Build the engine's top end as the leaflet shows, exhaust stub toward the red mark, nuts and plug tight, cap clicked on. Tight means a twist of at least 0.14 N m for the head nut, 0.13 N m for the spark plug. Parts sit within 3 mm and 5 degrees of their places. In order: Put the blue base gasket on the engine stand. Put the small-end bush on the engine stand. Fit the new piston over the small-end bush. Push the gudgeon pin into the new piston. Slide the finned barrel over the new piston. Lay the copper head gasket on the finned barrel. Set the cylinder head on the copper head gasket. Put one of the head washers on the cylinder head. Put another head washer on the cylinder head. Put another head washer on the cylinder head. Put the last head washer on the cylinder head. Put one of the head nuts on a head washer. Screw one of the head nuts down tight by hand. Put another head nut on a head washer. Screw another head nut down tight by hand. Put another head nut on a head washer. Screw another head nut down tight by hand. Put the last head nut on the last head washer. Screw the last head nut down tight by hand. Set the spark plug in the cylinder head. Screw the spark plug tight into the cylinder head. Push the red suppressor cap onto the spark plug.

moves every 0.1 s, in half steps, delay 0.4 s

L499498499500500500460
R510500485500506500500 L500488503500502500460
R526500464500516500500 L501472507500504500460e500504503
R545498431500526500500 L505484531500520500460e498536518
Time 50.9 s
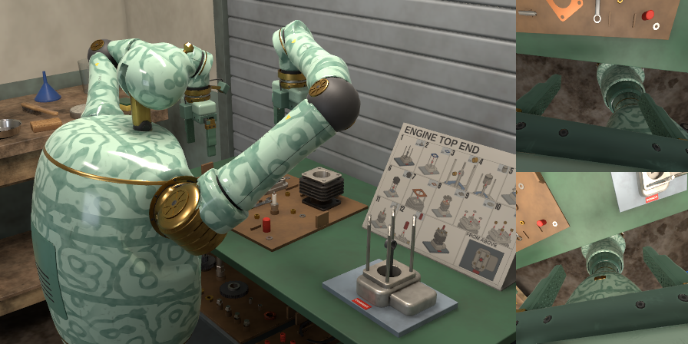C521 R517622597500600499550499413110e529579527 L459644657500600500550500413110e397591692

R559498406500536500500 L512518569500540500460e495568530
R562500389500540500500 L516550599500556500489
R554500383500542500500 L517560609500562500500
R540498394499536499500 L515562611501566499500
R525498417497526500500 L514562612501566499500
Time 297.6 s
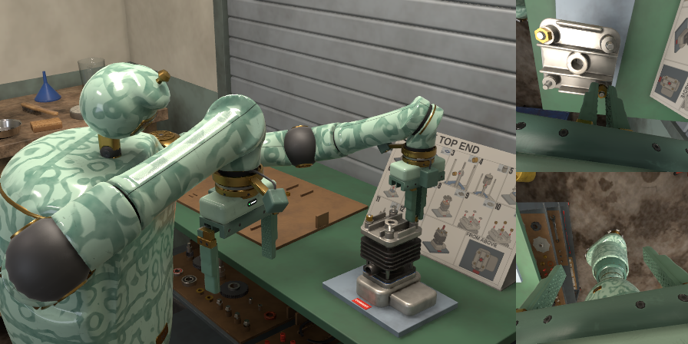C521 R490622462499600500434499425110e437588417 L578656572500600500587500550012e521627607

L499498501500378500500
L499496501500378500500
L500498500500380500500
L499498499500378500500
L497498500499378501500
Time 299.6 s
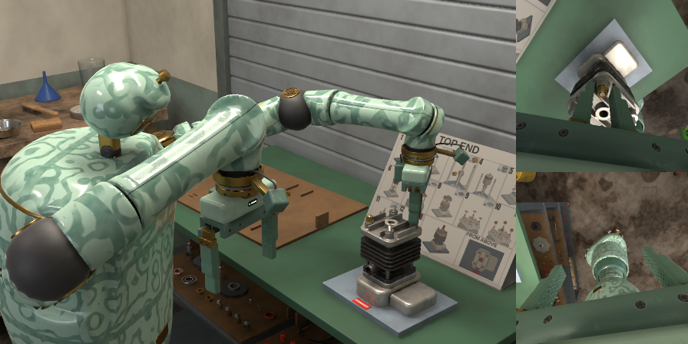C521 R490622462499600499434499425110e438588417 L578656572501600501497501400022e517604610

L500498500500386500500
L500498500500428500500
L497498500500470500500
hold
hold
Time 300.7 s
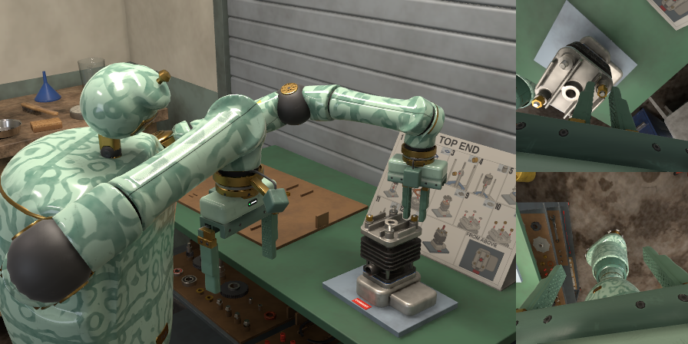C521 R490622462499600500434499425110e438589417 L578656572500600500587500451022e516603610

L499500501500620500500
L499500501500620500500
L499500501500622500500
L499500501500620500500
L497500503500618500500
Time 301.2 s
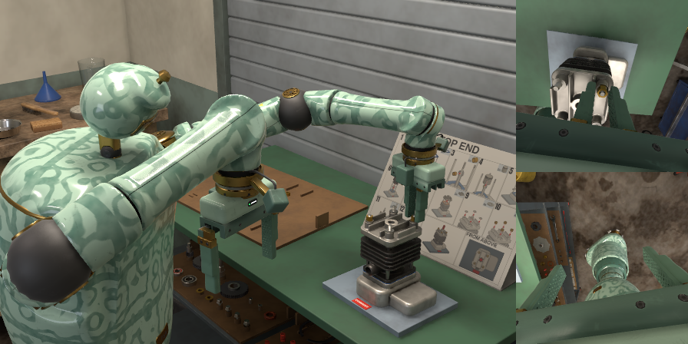C521 R490622462499600500434499425110e438589417 L578656571500600500519500402014e518608611

L497500503499620499500
L497500503499622499500
L497500503501620499500
L499500504501618499500
L500500503501620499500
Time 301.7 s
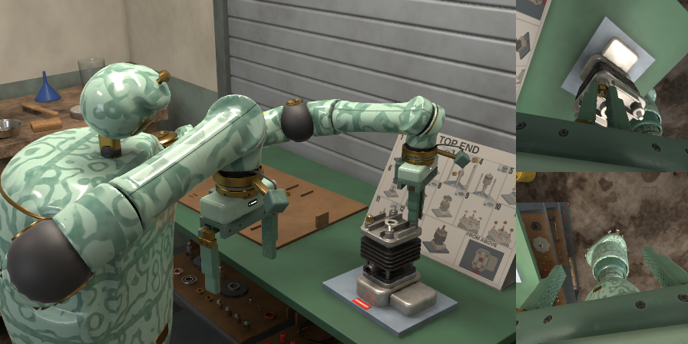C521 R490622462499600500434499425110e438589417 L578656571500600500430500429014e519614611

L500500503501622499500
L500500503501622499500
L500500503500622497500
L500500503499620499500
L500500503500602500500
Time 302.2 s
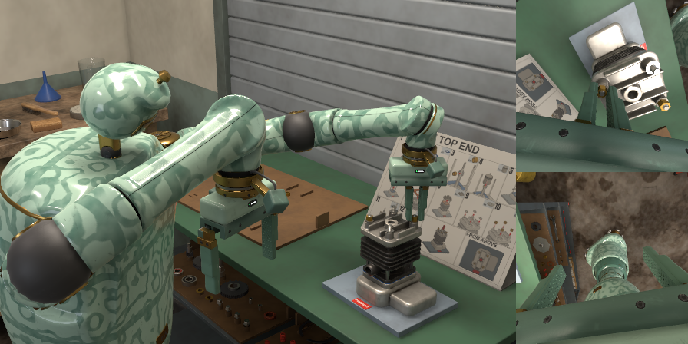C521 R490622462499600500434499425110e438589417 L578656571500600500404500528014e520620610

L499500501501574499500
L497500503501552499500e500500503
L497500503500546500500
L497500503500544500500
L497500503500544500500
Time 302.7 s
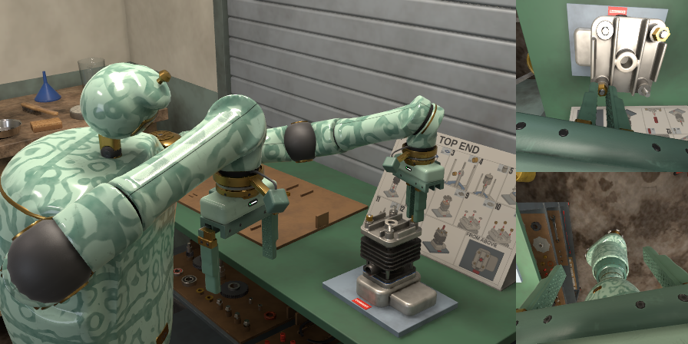C521 R490622462499600500434499425110e438589417 L578656572500600500472500596013e521625608

L497500503500544500500e500496503
L497500503500542500500
L497500503500536500500
L497500503500526500500
L497500503500518500500
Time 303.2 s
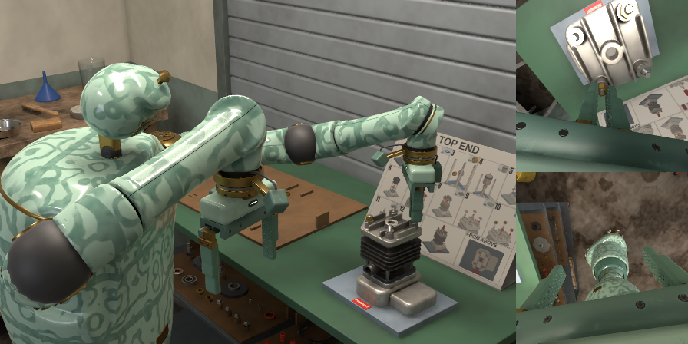C521 R490622462499600500434499425110e438589417 L578656571501600500513500599012e521625608

L497500503500516500500
L497500503501514501500e497494503
L497500503501514501500
L497500503500514500500
L497500503500514500500
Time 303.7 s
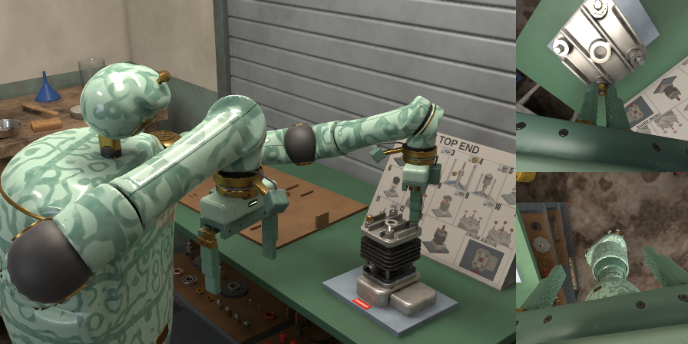C521 R490622462499600500434499425110e438589417 L578656571501600500538500593012e521626608

L497500503501514501500
L497500503501514501500
L497500503500514500500
L497500503500514500500
L497500503500520500500e498492507
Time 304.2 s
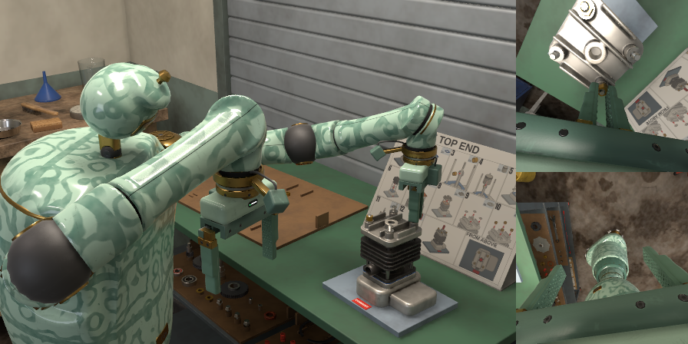C521 R490622462499600500434499425110e438589417 L578656571501600500550500587012e521626608

L497500503501532499500
L499502504503534500500
L499500504501526501500
L499500504500518500500
L499500504500516500500
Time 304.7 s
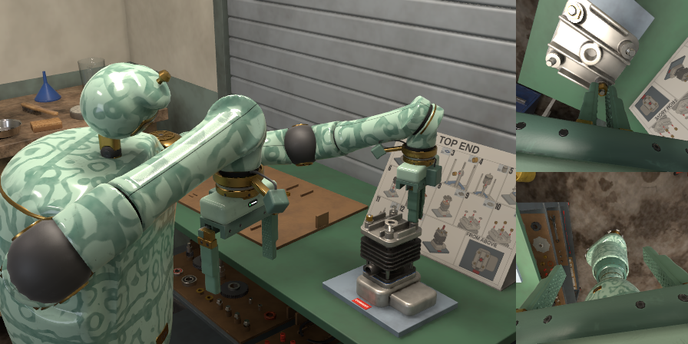C521 R490622462499600500434499425110e438589417 L578656571501600500566500575012e521625608

L499500504500514500500
L499500504501514501500
L499500504503514500500
L499498501500498500500
hold
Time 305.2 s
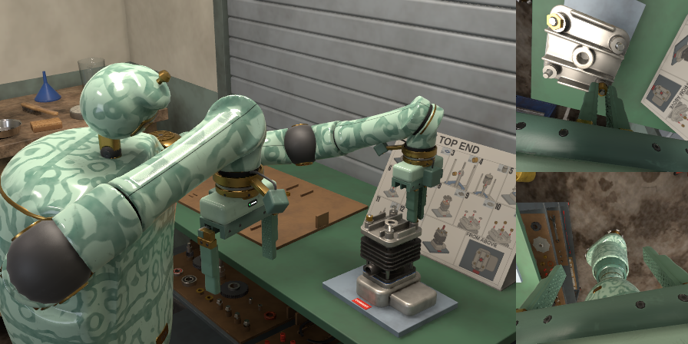C521 R490622462499600500434499425110e438589417 L578656571500600500578500563012e521626608

hold
hold
hold
L499498501500530500500e499496501
L499498501500556500500
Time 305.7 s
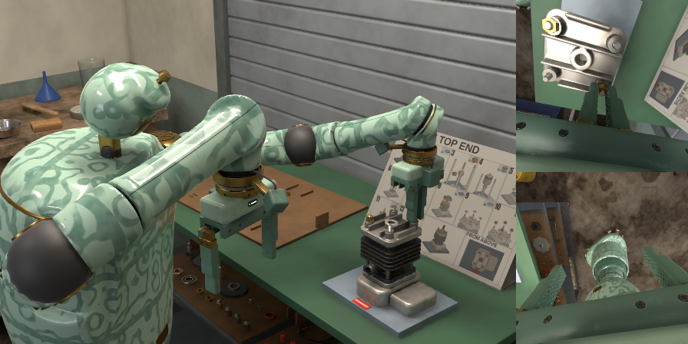C521 R490622462499600500434499425110e438589417 L578656571500600500580500560012e521626608

L500498503501546499500
hold
L500498503500504500500
hold
hold
L500498503501514499500
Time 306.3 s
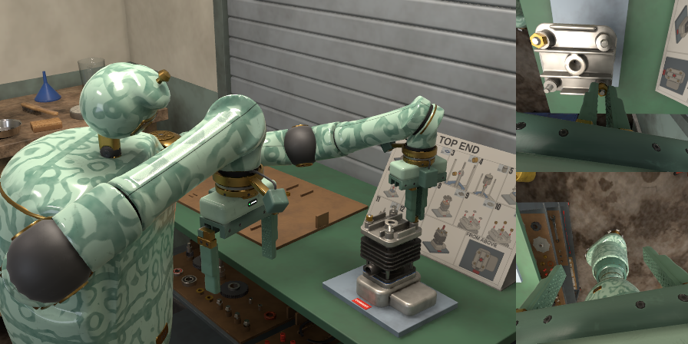C521 R490622462499600500434499425110e438589417 L578656571500600500593500538012e521627607

L500498503501526499500
L500498503501522499500
hold
hold
hold
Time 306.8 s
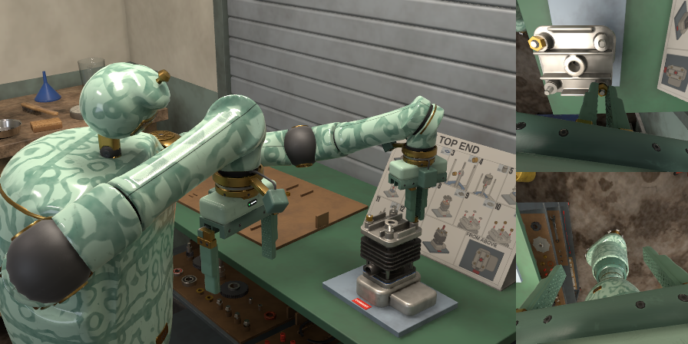C521 R490622462499600500434499425110e438589417 L578656571500600500595500532012e521627607

hold
L499500501500500500500
hold
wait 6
L499498501500500500512
hold
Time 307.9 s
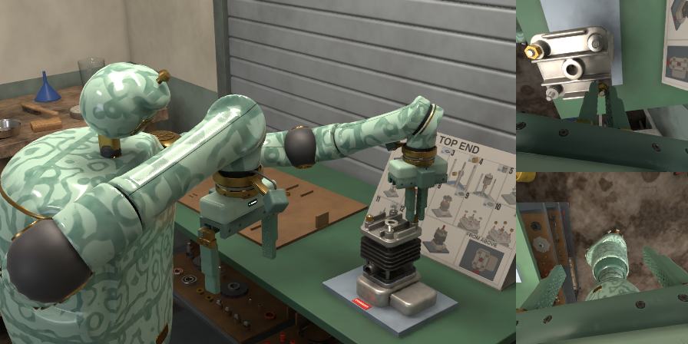C521 R490622462499600500434499425110e438589417 L578656571500600500597500525012e521627607

hold
hold
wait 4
L499498499
Le502506493
Le502520484
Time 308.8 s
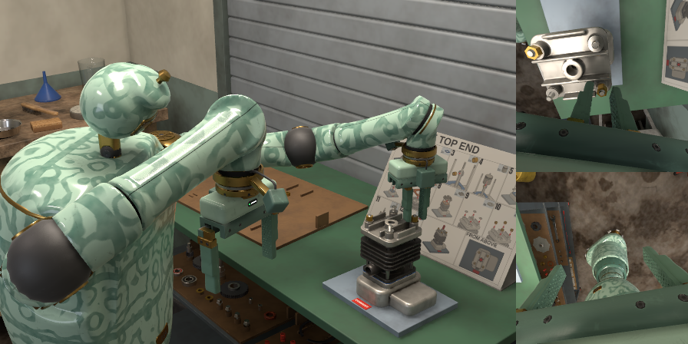C521 R490622462499600500434499425110e438589417 L578656571500600500597500525024e521627607

L499500501
Le502516487
hold
hold
hold
L497480506501496501500
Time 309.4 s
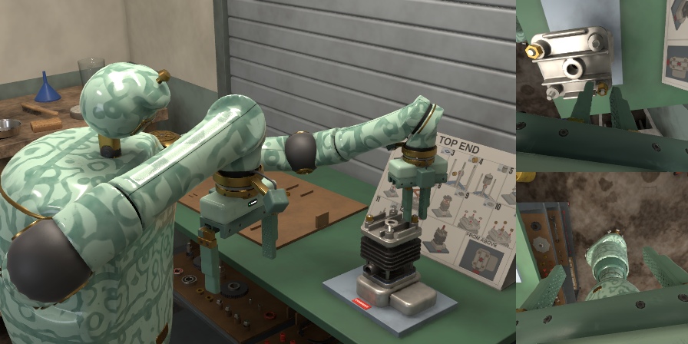C521 R490622462499600500434499425110e438589417 L578656571500600500597500525024e521630605

L493462518501484501500
L479464551501452499500e489448578
L465484584501418499500e471446625
L456500607499398501500e458460635
L452506611499390501500
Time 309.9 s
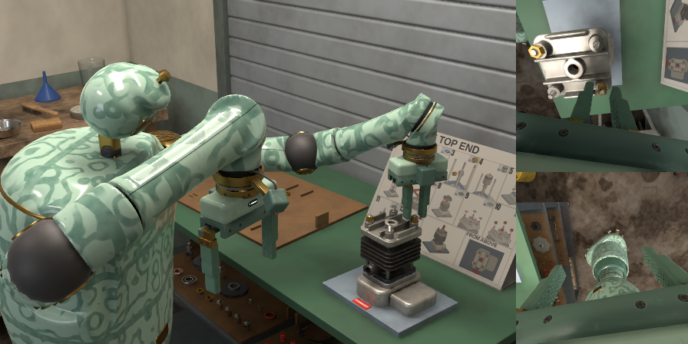C521 R490622462499600500434499425110e438589417 L577652573499600500595500530024e521627606

L450516610499390501500
L450526610499388501500
L450532610499388501500
L452536611500388503500
L452540611500388503500
